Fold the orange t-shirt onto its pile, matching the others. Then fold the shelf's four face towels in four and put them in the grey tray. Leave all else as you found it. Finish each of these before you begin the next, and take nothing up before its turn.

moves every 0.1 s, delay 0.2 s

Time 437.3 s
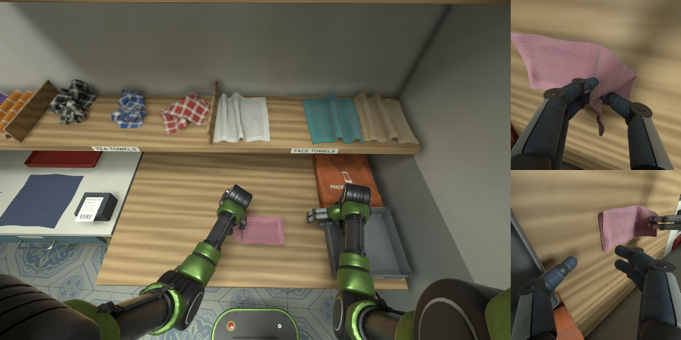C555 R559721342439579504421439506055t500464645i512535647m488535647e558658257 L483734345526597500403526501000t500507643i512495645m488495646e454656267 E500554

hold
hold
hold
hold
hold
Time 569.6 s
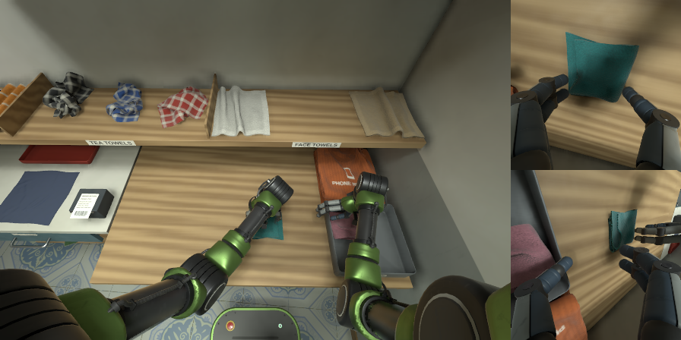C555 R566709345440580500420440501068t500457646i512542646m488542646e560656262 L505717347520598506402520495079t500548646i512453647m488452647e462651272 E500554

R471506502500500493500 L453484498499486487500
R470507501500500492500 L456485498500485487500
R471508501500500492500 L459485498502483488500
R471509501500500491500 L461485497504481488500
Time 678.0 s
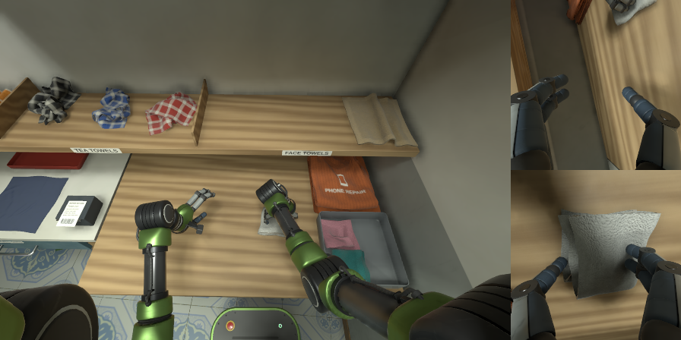C555 R523735351491600500400491501084t500449646i512550647m488549646e540652275 L454686345548554569469584456078t500548646i512453647m488453647e444657229 E500554

R506490498t500510499i500491500m500491500
R508491498500500502500t500513498i500488499m500488499
R509492498500500502500t500510499i500491500m500491500
R509494499500500502500t500490500i500508500m500508500
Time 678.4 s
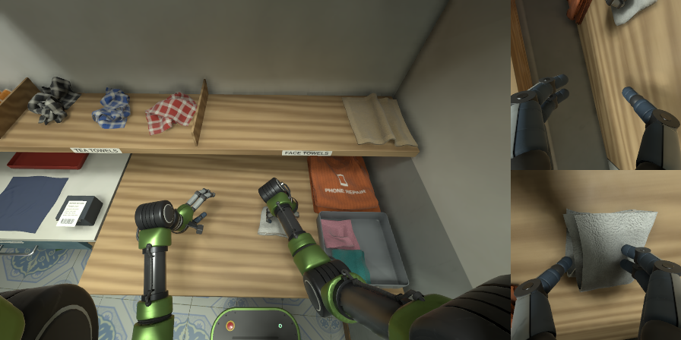C555 R525731351490599500401490501062t500461645i512540646m488539646e542653272 L454686345548554569469584456078t500548646i512453647m488453647e444657229 E500554

R508495499500500502500t500486501
R506497499i500510500
Rm500505500
hold
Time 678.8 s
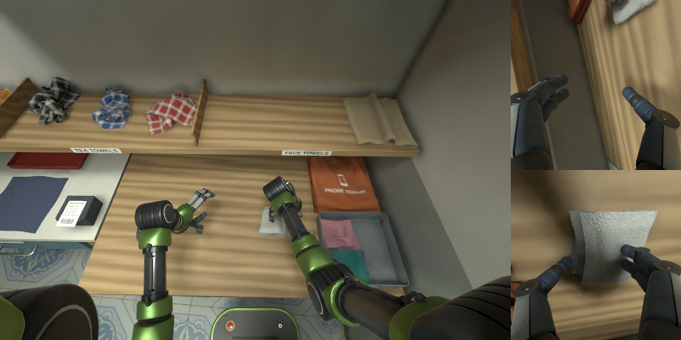C555 R527730351487599500401487501076t500453645i512546647m488545646e543653271 L454686345548554569469584456078t500548646i512453647m488453647e444657230 E500554

Rt500499500
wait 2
R500498498500502501500t500506500i500494500m500494500
R499497497501505501500t500512500i500488500m500488500
R498496495501510503500t500512500i500488500m500488500
R497495493502513504500t500507500i500494500m500494500
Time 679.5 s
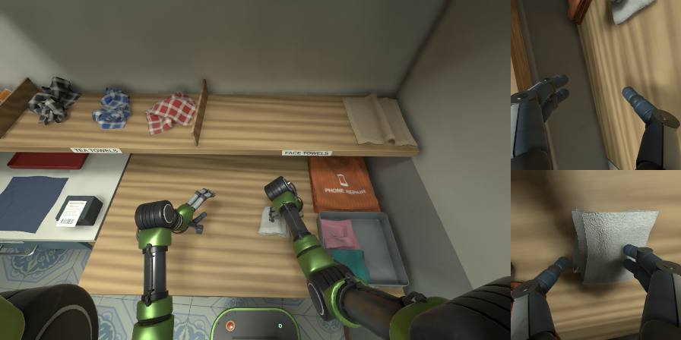C555 R527729351487599500401487502074t500454645i512545647m488545647e544653270 L454686345548554569469584456078t500548646i512453647m488453647e444657229 E500554

R496494491502517505500t500506499i500495499m500495499
R495493490502521505500t500503500i500497500m500497500
R495493489502523506500t500506500i500496500m500496500
R494492490503524506500t500513498i500490499m500489499
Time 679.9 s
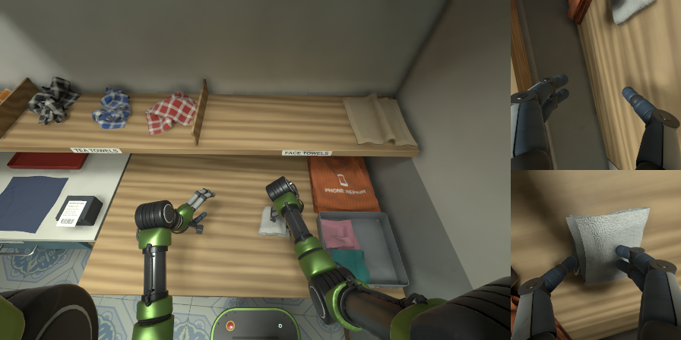C555 R526728349483598505403483517053t500465645i512535646m488535646e545654268 L454686345548554569469584456078t500548646i512453647m488453647e444657229 E500554

R494493490503524507500t500503500i500498500m500498500
R493494490503524507500t500497500
R493494491502524507500i500503501
R493495491502524507500t500496501
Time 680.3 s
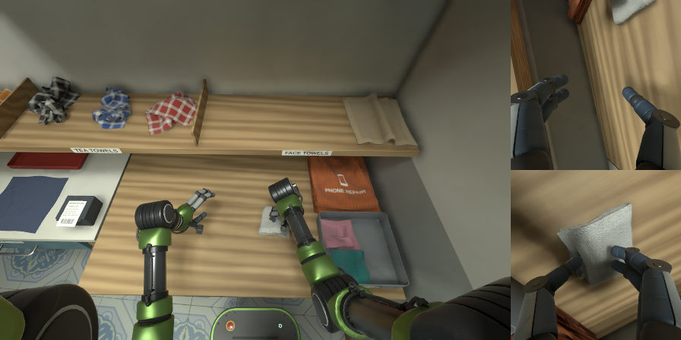C555 R524726346479597513412475541039t500473645i512529646m488529646e546655264 L454686345548554569469584456078t500548646i512453647m488453647e444657230 E500554

R493497492502524506500
R492498493503524506500
R491499492504524505500
R490499492504524503500
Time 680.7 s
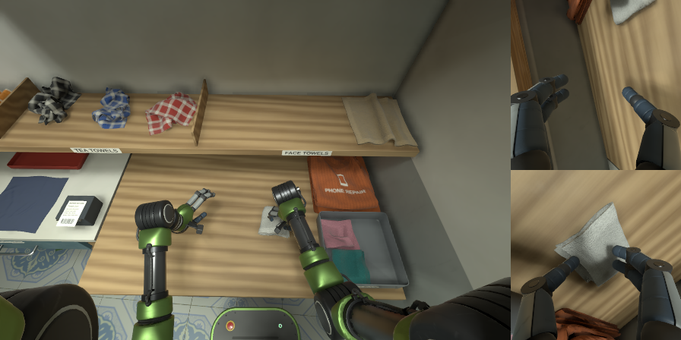C555 R522724344476595522428468561048t500467646i512532647m488531646e547656260 L454686345548554569469584456078t500548646i512453647m488453647e444657230 E500554

R489499493504524502500
R488499493504525502500
R488499494505525502500
R488499494505525502500
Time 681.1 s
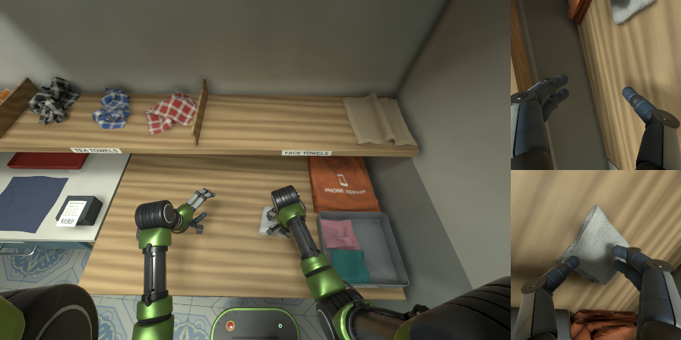C555 R518724342480593532448463577048t500467646i512532647m488531646e548657256 L454686345548554569469584456078t500548646i512453647m488453647e444657230 E500554

R488499494505524502500
R488500494504524503500
R489500495504525503500
R489500497504525502500
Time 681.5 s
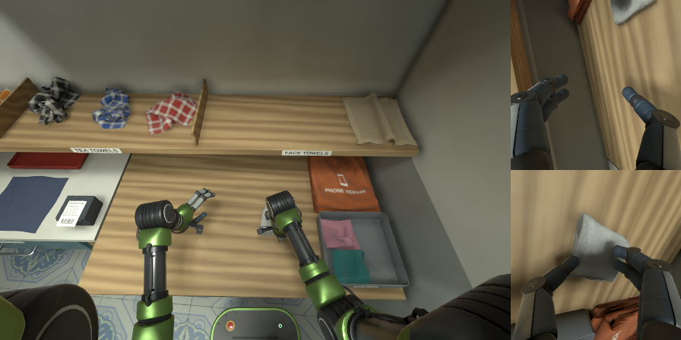C555 R515724341489590541471457586048t500467646i512532647m488531646e548657253 L454686345548554569469584456078t500548646i512453647m488453647e444657230 E500554

R491500498504525502500
R492499498502525502500
R493499499501525502500
R493499500499525501500
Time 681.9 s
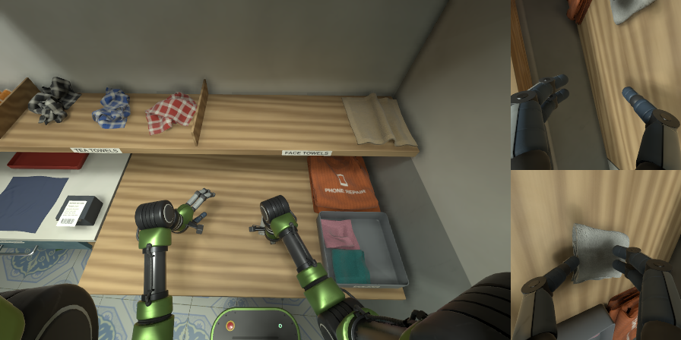C555 R511724340499588547496453588048t500467646i512532647m488531646e548657252 L454686345548554569469584456078t500548646i512453647m488453647e444657230 E500554

R493500501498525501500
R493500502497524501500
R494500503498525502500
R495500503498525502500
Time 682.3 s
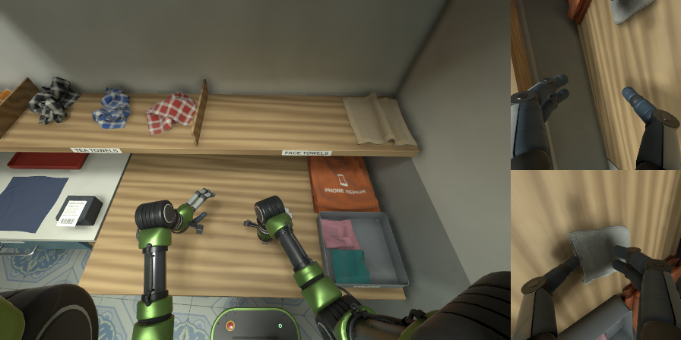C555 R509724340511589545521454586048t500467646i512532647m488531646e546657255 L454686345548554569469584456078t500548646i512453647m488453647e444657230 E500554

R495499504498525502500
R496499504497525501500
R496500505497525501500
R497500505497525501500
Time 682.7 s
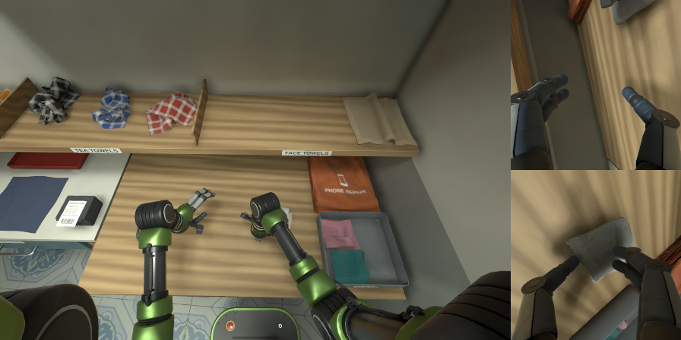C555 R508724341521590538545457578048t500467646i512532647m488531646e544656259 L454686345548554569469584456078t500548646i512453647m488453647e444657230 E500554

R498500504498525502500
R498500505498525502500
R499500504498524503500
R500500505498524504500
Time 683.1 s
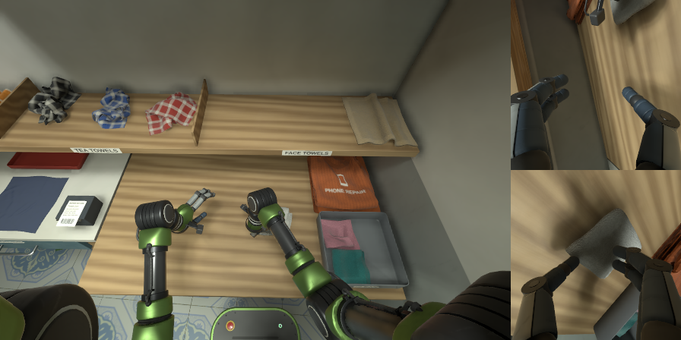C555 R507725343529592528566460564048t500467646i512532647m488531646e542655263 L454686345548554569469584456078t500548646i512453647m488453647e444657230 E500554

R500501505498524505500
R501501505499524506500
R501502506499524506500
R501502505499523506500
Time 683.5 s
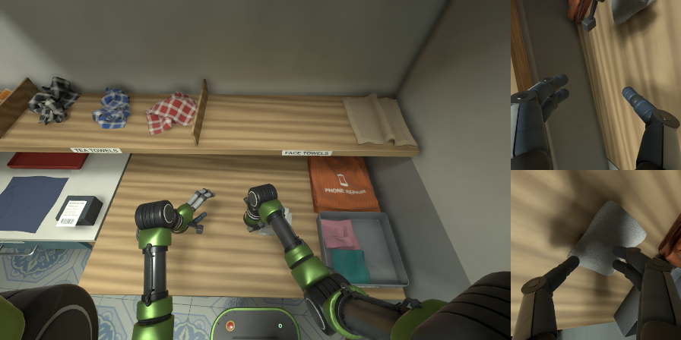C555 R507725344531593519580463547048t500467646i512532647m488531646e542655265 L454686345548554569469584456078t500548646i512453647m488453647e444657230 E500554

R501501504499517504500
hold
R500500500500504501500
hold
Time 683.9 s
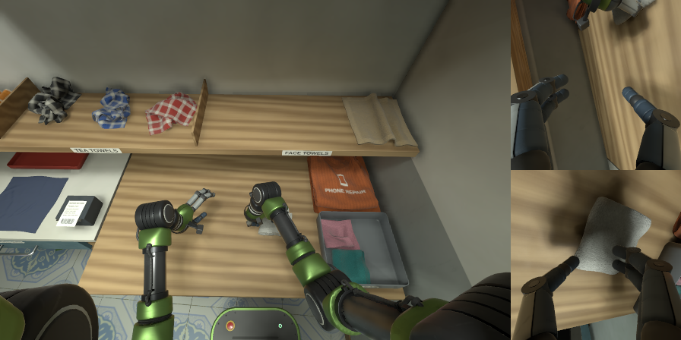C555 R507726346529595510592470525048t500467646i512532647m488531646e542654267 L454686345548554569469584456078t500548646i512453647m488453647e444657230 E500554

hold
hold
R501500502500507502500
R502501504500515503500
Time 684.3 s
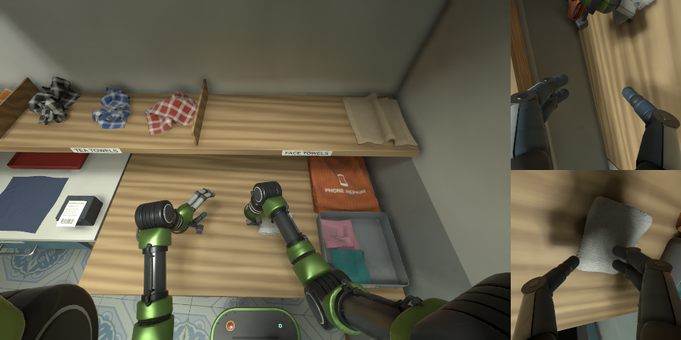C555 R507726346529595509593470523048t500467646i512532647m488531646e542654267 L454686345548554569469584456078t500548646i512453647m488453647e444657230 E500554

R503502506499521505500
R503503506499523505500
R502503506499522505500
R502503505499519505500
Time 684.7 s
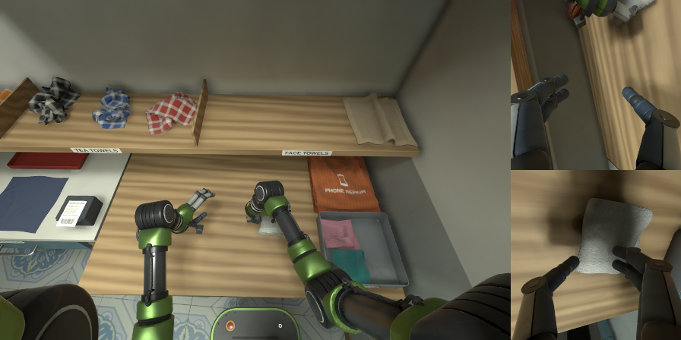C555 R507727348526597503596474505048t500467646i512532647m488531646e542654268 L454686345548554569469584456078t500548646i512453647m488453647e444657230 E500554

R502502504500515504500
R502502502500511503500
R501501501500507502500
hold
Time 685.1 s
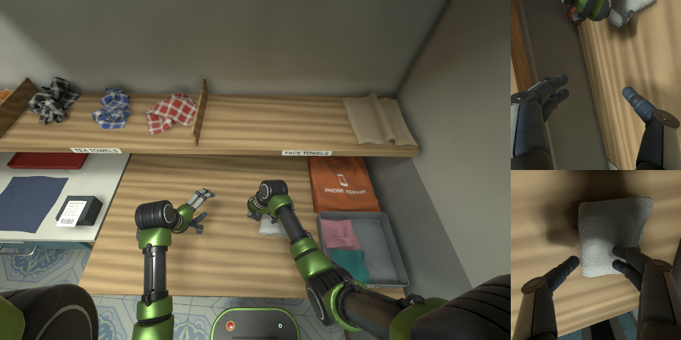C555 R508728349521598498597479487048t500467646i512532647m488531646e543654269 L454686345548554569469584456078t500548646i512453647m488453647e444657229 E500554

hold
hold
R500503499
R500507499500500499500
R500510499
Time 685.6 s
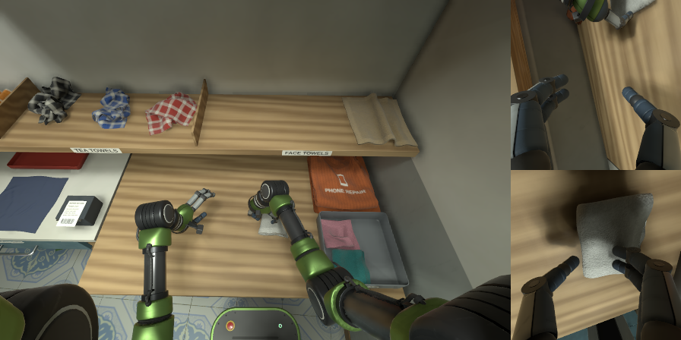C555 R508728350520598497597479484048t500467646i512532647m488531646e543654269 L454686345548554569469584456078t500548646i512453647m488453647e444657230 E500554

R500511499
R500511499
R500511499
R500510499
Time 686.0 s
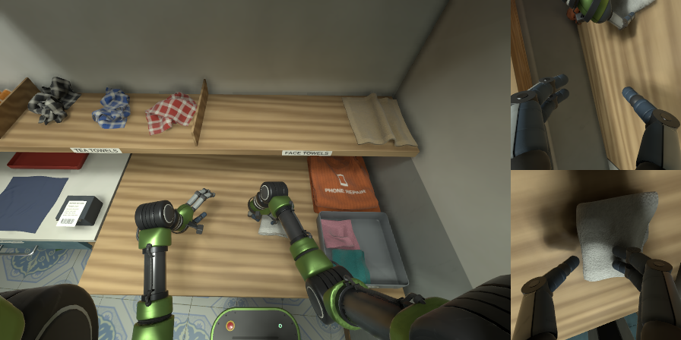C555 R508731350521598497596478484048t500467646i512532647m488531646e543654270 L454686345548554569469584456078t500548646i512453647m488453647e444657230 E500554

R500508499
R500507499
R500505499
hold
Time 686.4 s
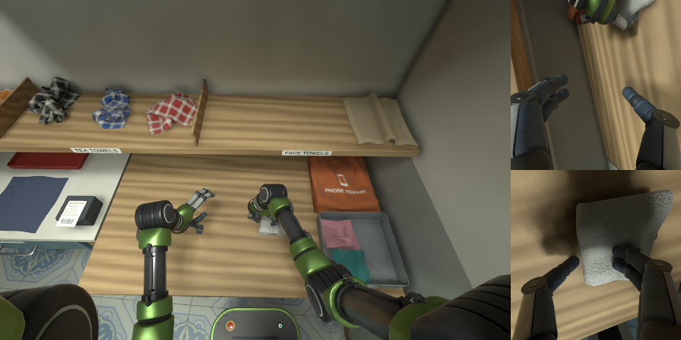C555 R508734350521598497596478484048t500467646i512532647m488531646e542653270 L454686345548554569469584456078t500548646i512453647m488453647e444657230 E500554

R501502499
hold
hold
hold
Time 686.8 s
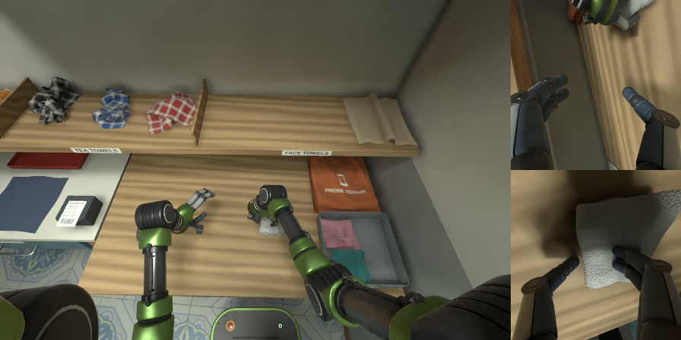C555 R508735350521598497596478484048t500467646i512532647m488531646e542653271 L454686345548554569469584456078t500548646i512453647m488453647e444657230 E500554

Ri500501500
R500501499
R500502499m500501501
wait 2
R501502499
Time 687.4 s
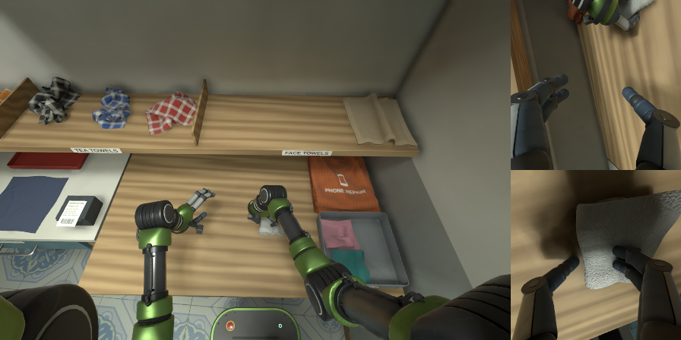C555 R508736350521598497596478484048t500467646i512532647m488532647e542653271 L454686345548554569469584456078t500548646i512453647m488453647e444657230 E500554

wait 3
R501502499
Rm500499500
hold
hold
R502502499t500505500i500495500m500494500
R505503499499501498500
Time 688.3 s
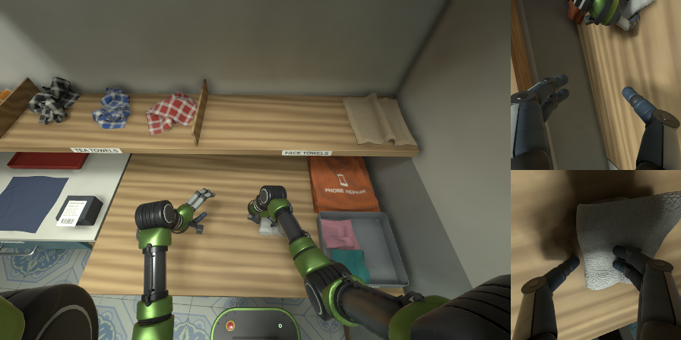C555 R508736350521598497596478484048t500467646i512532647m488532647e542653271 L454686345548554569469584456078t500548646i512453647m488453647e444657230 E500554

R506503499499501497500t500505500
R506503499499501496500t500505500i500495500m500494500
R506502498499500495500t500505500i500495500m500494500
R506502498499500494500t500505500m500494500
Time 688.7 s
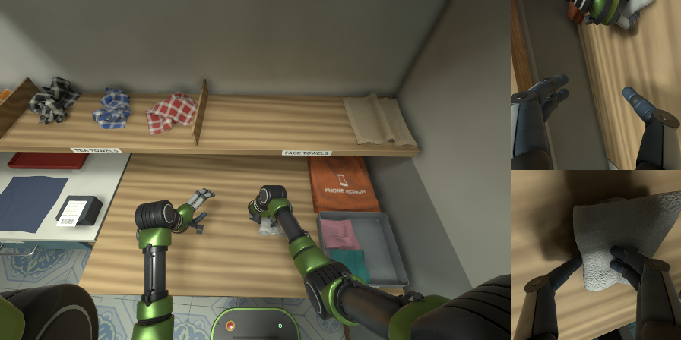C555 R509737350524597496596476484038t500473646i512528646m488527647e542653272 L454686345548554569469584456078t500548646i512453647m488453647e444657230 E500554

R505502498499500494500t500505500i500496501m500494500
R505502498499500493500t500505500i500496501m500494500
R505502498498500492500t500505500i500496501m500494500
R505502498498500491500t500505500i500495500m500494499
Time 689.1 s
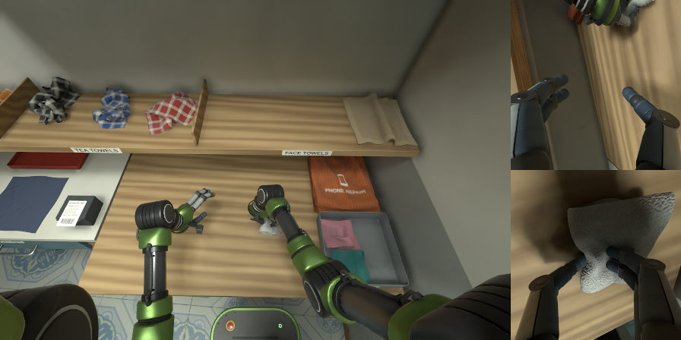C555 R510737350530595495594470484026t500479645i512522646m488521647e541652273 L454686345548554569469584456078t500548646i512453647m488453647e444657230 E500554

R505502498498500490500t500505500i500495500m500494500
R504502498498500490500t500505500i500496500m500494500
R503502499499500492500t500505500i500496500
Rt500505500i500495500m500494500
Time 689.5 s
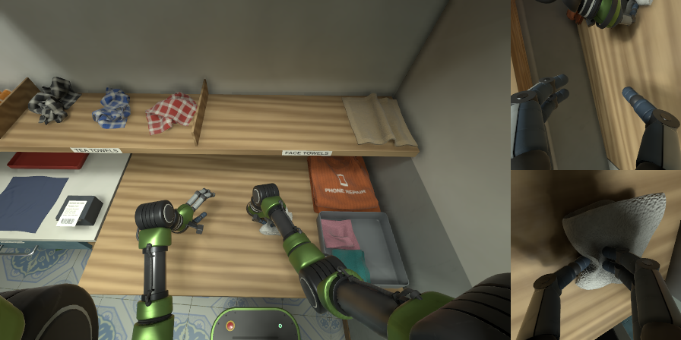C555 R511737349540592493590460485015t500484646i512517646m488515647e538651275 L454686345548554569469584456078t500548646i512453647m488453647e444657230 E500554

Rt500505500m500493499
Rt500500499i500494500m500493499
Ri500494500m500497499
R502502498t500500499i500493499
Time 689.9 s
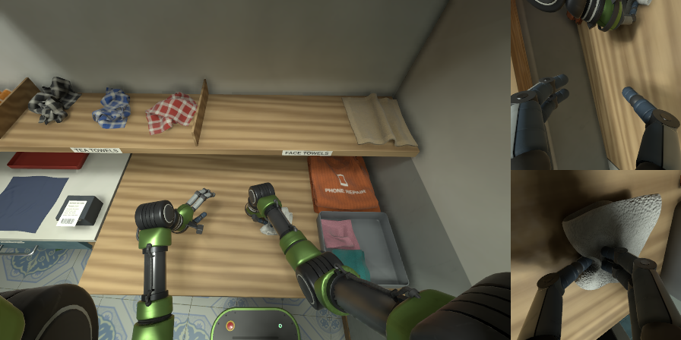C555 R512737349544590493588456485012t500484646i512514648m488512648e537650277 L454686345548554569469584456078t500548646i512453647m488453647e444657230 E500554

Ri500497499m500497499
Rt500509497i500492497m500491497
Rt500517493i500486494m500485494
Rt500522489i500482491m500481491
Ri500482492
R501502499t500518491
hold
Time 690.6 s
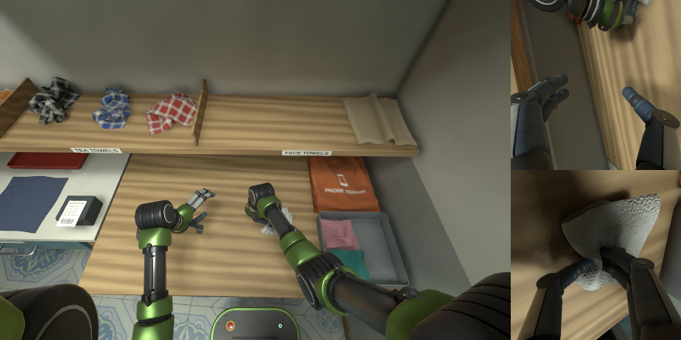C555 R512737349544590493588456485006t500488644i512513647m488511647e537651276 L454686345548554569469584456078t500548646i512453647m488453647e444657230 E500554

Rm500482492
hold
R500501499500499500500
R500499499499499499500
R500497499499499498500
R501494499499500496500
R501490499500500495500
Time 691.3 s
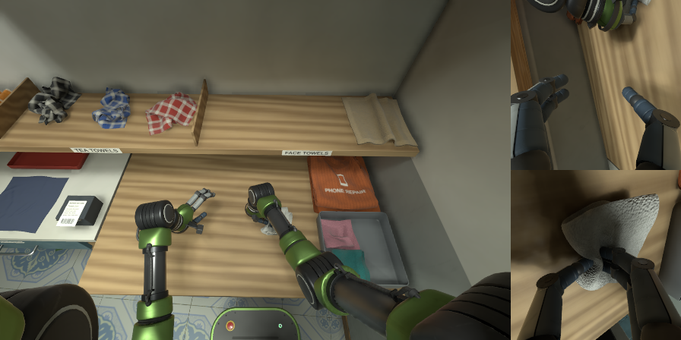C555 R512736349545589492588454486006t500488644i512513647m488511647e537650277 L454686345548554569469584456078t500548646i512453647m488453647e444657230 E500554

R501486499499500493500
R501484499499499492500
R502483499499500492500
R502484498499500492500
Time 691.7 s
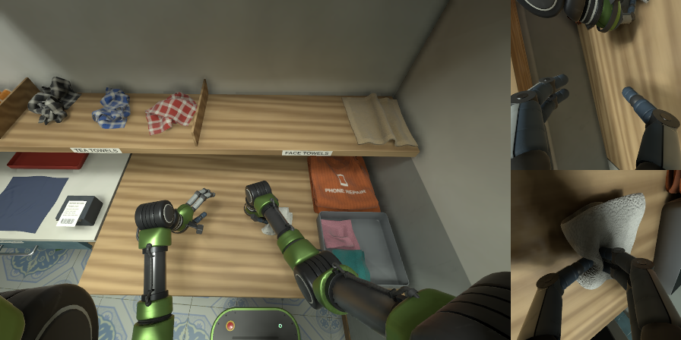C555 R512733349551586491585448486006t500489644i512512646m488510647e536650277 L454686344548554569469584456078t500548646i512453647m488453647e444657229 E500554

R503486498499500493500
R503488499499500494500
R503491499
R502493499499500497500
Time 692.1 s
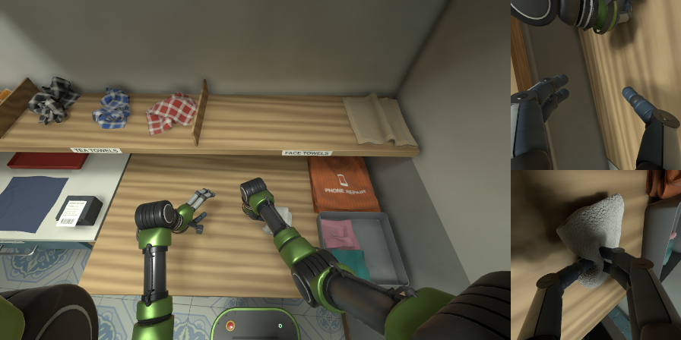C555 R513728348558581490580442487005t500489644i512512646m488510647e534649278 L454686345548554569469584456078t500548646i512453647m488453647e444657229 E500554

R501496499
hold
hold
hold
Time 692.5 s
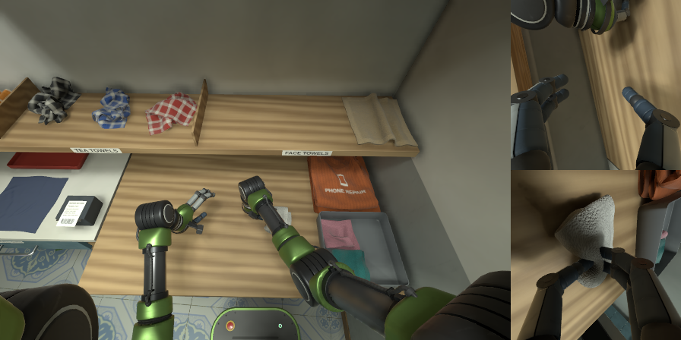C555 R514727348560580490579440488005t500489644i512512646m488510647e534649278 L454686345548554569469584456078t500548646i512453647m488453647e444657229 E500554

R501498499
R502496499
R502493498
R503490498501500500500
R504486498
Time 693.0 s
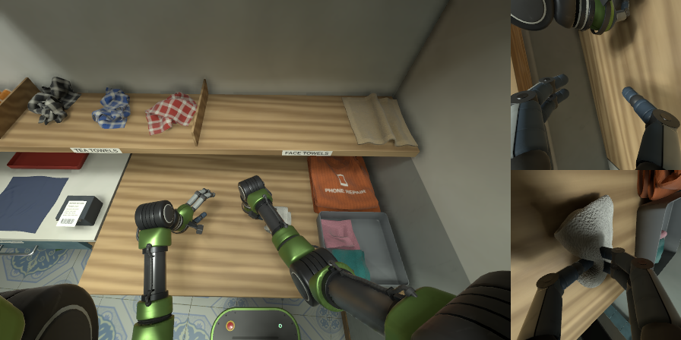C555 R514726348560580490579440488005t500489644i512512646m488510647e534649278 L454686345548554569469584456078t500548646i512453647m488453647e444657229 E500554

R504484499
R505483498
R505482498
R505482498
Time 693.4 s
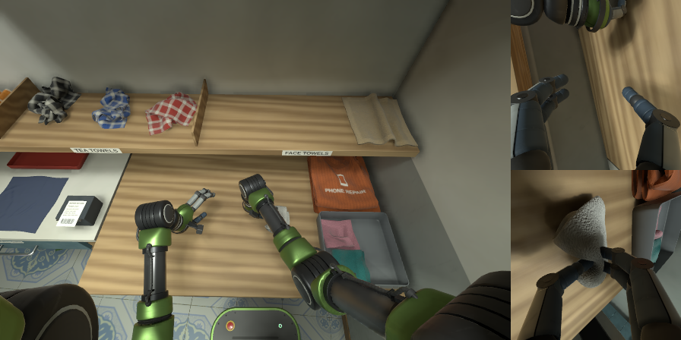C555 R515722348559580490579440487005t500489644i512512646m488510647e535650276 L454686344548554569469584456078t500548646i512453647m488453647e444657229 E500554

R504482499
R504484499
R503486499
R503488498
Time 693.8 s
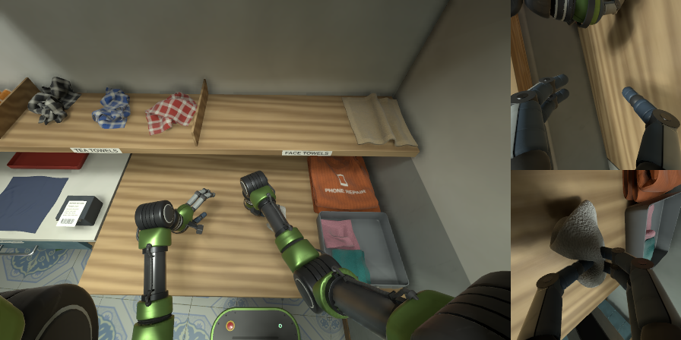C555 R516717348559580491579440487005t500489644i512512646m488510647e536651275 L454686345548554569469584456078t500548646i512453647m488453647e444657229 E500554

R502491498
R502494498
hold
hold
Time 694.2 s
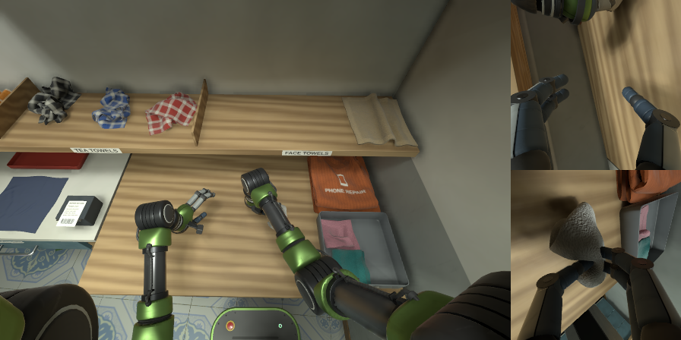C555 R517713348560580490579440487005t500489644i512512646m488510647e537651274 L454686345548554569469584456078t500548646i512453647m488453647e444657229 E500554

hold
hold
L503503496500501500500
L505507492501502499500
L509514486502504499500
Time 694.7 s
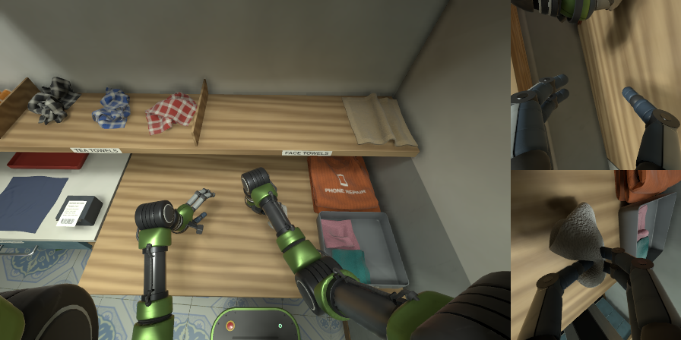C555 R517713348560580490579440487005t500489644i512512646m488510647e537651274 L454686345548554569469584456078t500548646i512453647m488453647e444657229 E500554

L513519481502505498500
L519524477503507498500
L523528474503509497500
L527530473504510497500
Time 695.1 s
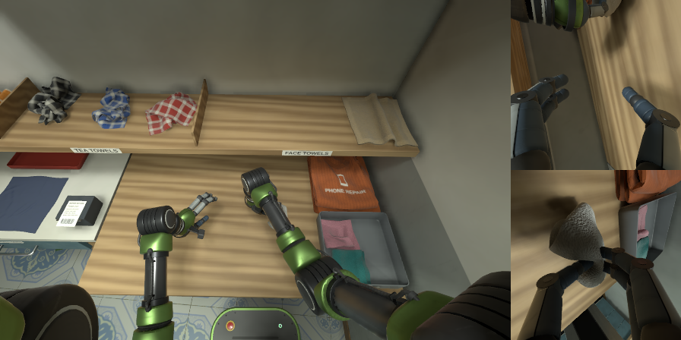C555 R517713348560580490579440487005t500489644i512512646m488510647e537651274 L456690341551553568468585458078t500548646i512453647m488453647e444656226 E500554

L528530475504510497500
L531529478504509497500
L532527481504508497500
L535525484503506496500
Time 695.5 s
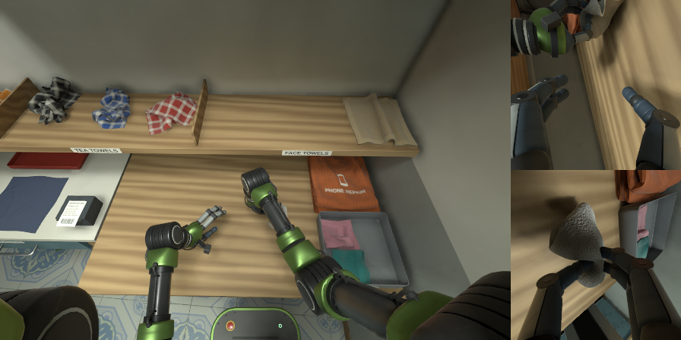C555 R517713348560580490579440487005t500489644i512512646m488510647e537651274 L466700333560548564467588465078t500548646i512453647m488453647e444654216 E500554

L537524486503504496500
L539523487503502496500
L540522488504502496500
L542520489504502496500
